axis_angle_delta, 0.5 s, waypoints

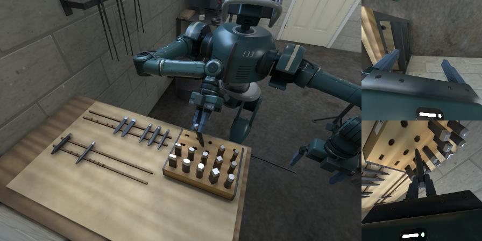R 471 31 176, 70 13 -71, 19 92 35, 17. L 379 420 114, 0 0 -100, 0 100 0, 110. Base. Camera 852 190 664, -58 -35 -74, -53 85 1

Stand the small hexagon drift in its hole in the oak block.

right position: -0.1 5.1 -0.4; rotation: -0.69 -0.13 0.71 29.8; gripper: 0.0
left position: -0.1 0.0 0.0; rotation: -0.91 -0.31 -0.27 0.1
base: 0.0 0.0 0.0
